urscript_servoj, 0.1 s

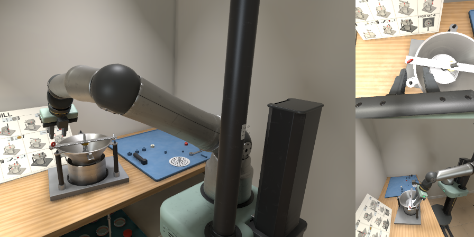R joints -88 60 -82 96 63 49 -6, 564 340 242, 51 1 -86, 2 -100 1, 32. Torso joints 590. Base. Camera -352 550 567, 72 -63 -29, -65 -76 2
servoj([-1.5290, 1.0403, -1.4304, 1.6789, 1.1006, 0.8624, -0.1073])
rq_move(180)
set_torso([0.590])
set_base([0.000, 0.000, 0.0000])

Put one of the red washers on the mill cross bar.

servoj([-1.5293, 0.9685, -1.3615, 1.7611, 1.2076, 0.7129, -0.3656])
